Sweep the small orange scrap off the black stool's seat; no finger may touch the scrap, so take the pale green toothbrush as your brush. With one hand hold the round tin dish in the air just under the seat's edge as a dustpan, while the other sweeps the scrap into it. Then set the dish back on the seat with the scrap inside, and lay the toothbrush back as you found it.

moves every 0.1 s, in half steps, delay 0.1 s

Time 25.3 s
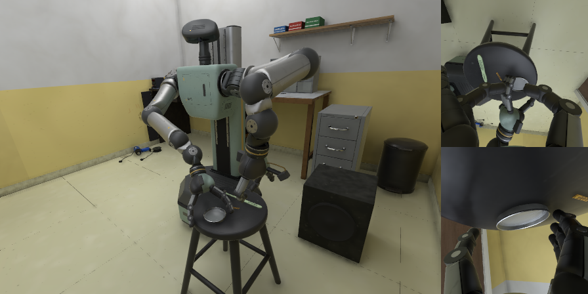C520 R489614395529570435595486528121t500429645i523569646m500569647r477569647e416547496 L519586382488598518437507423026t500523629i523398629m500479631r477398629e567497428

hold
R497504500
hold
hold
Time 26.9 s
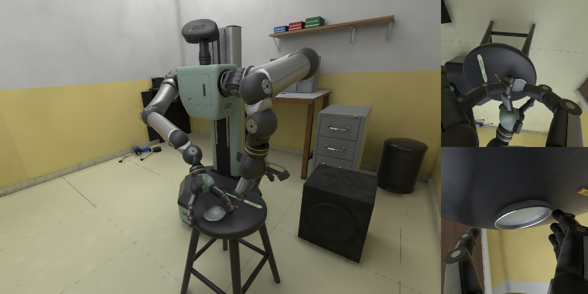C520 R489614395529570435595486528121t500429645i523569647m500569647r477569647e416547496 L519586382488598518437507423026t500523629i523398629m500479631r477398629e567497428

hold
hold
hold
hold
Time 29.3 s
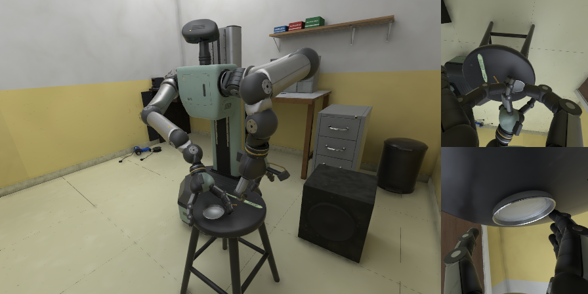C520 R488613394528570435595487527121t500430645i523564648m500569647r477569647e416547496 L519586382488598518437507423026t500523629i523398629m500479631r477398629e567497428

R494500516i500501500e487496502
R489500528i500502499
R488502529i500502499
R491504526i500502499
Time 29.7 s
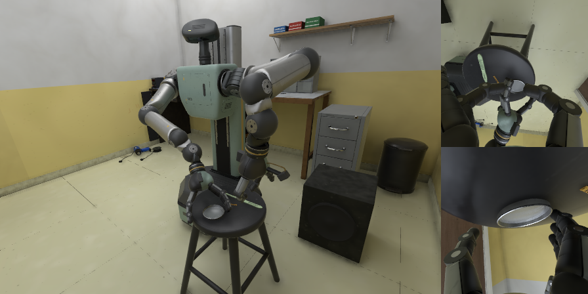C520 R487613399528570434595488527121t500430645i523566647m500569647r477569647e411547497 L519586382488598518437507423026t500523629i523398629m500479631r477398629e567497428

R491508516504500495500i500502499
R495512506508500488500i500501500
R494512500507500485500
R497510500507498485500t500502500i500497500m500498500r500498500
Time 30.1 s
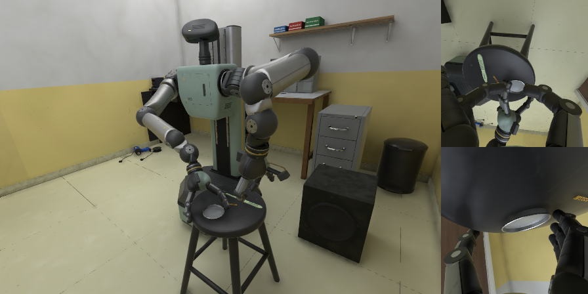C520 R485616401533571437594479526121t500430645i523570646m500569647r477569647e408549499 L519586382488598518437507423026t500523629i523398629m500479631r477398629e567497428

R497506500503498490500t500503501i500497501
R494500498t500504501i500497501m500498501r500498501
R493496496i500497501
R494496495t500503501
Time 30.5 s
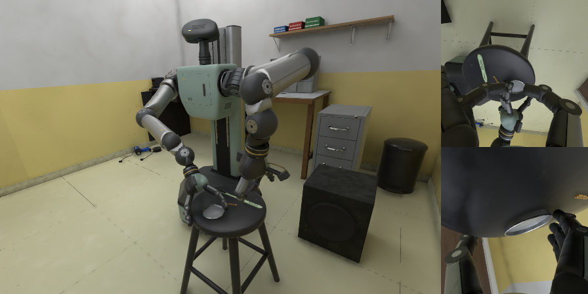C520 R484616400537570439593474526116t500433646i523568647m500567647r477567647e407550499 L519586382488598518437507423026t500523629i523398629m500479631r477398629e567497428

R494496498m500499500r500499500
R494496498t500501500
R494496498
R495496496
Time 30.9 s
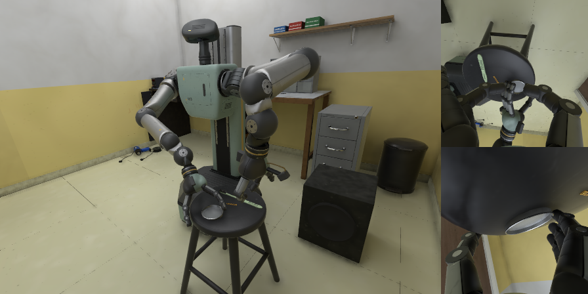C520 R483616399537570439593474526113t500435646i523567647m500565647r477565647e407550499 L519586382488598518437507423026t500523629i523398629m500479631r477398629e567497428

R494496498t500501500i500498500
R496496499m500499500r500499500
R497496500
Ri500499500
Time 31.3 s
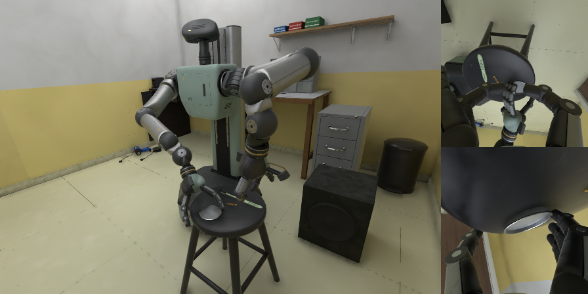C520 R482616398537570439593474526111t500436646i523565647m500565647r477565647e407549499 L519586382488598518437507423026t500523629i523398629m500479631r477398629e567497428

Rt500500499i500498500m500499499r500499499
Rt500504499i500495500m500496499r500496499
Rt500507499i500492500m500493500r500493500
Rt500508500i500491500m500495500r500495500
Rt500502500i500496500m500495500r500495500
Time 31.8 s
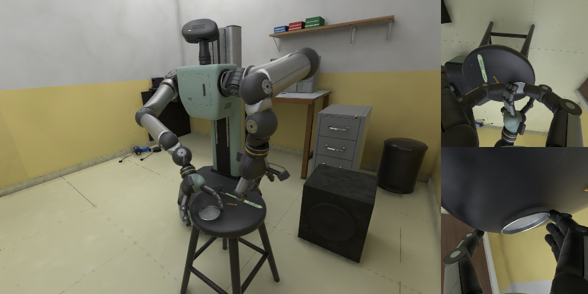C520 R482615398537570439593474526099t500442645i523559647m500559647r477559647e407549499 L519586382488598518437507423026t500523629i523398629m500479631r477398629e567497428

Ri500495500m500495500r500495500
Rt500500499
Rt500502499
Rt500503499
R497500500t500502500m500498500r500498500
R496498499t500502501
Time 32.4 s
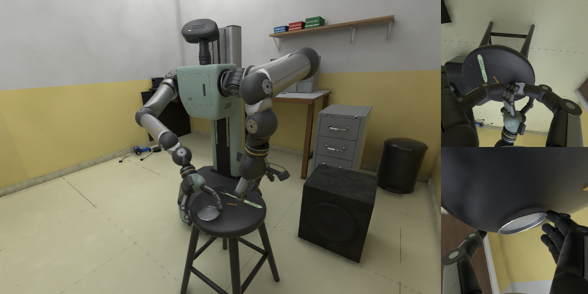C520 R482615398537570439593474526093t500444645i523557646m500554647r477554647e407549499 L519586382488598518437507423026t500523629i523398629m500479631r477398629e567497428

R494498498i500495501m500497500r500497500
R494496498t500502500
R493496499t500502500m500498500r500498500
R494496498i500496500
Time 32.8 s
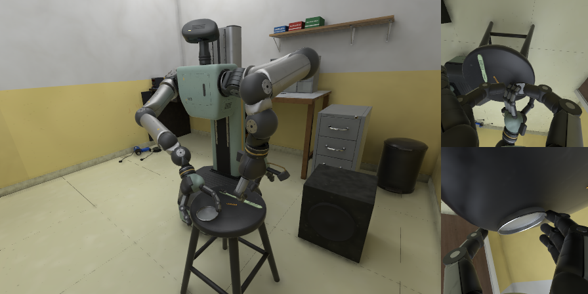C520 R481615398537570439593474526088t500445645i523556647m500551647r477551647e406549499 L519586382488598518437507423026t500523629i523398629m500479631r477398629e567497428

R496496499t500501500i500496500m500498500r500498500
Rt500502500i500496500
Ri500496500m500498500r500498500
R500498500t500502500m500498500r500498500
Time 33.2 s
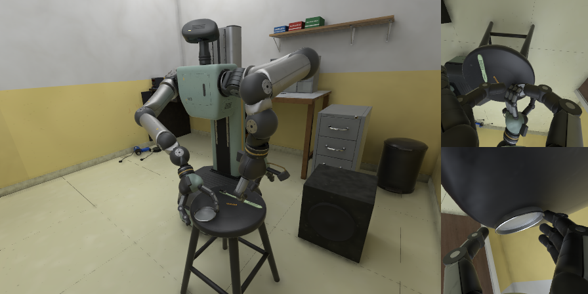C520 R480615397537570439593474526085t500447645i523553646m500549647r477549647e406549499 L519586382488598518437507423026t500523629i523398629m500479631r477398629e567497428

Rt500502500i500496500m500498500r500498500
Rt500502500m500498500r500498500
Rt500503500m500498500r500498500
Ri500496500m500498500r500498500
Rm500498500r500498500
Rt500502500i500495501m500498500r500498500
Rt500502500m500498500r500498500
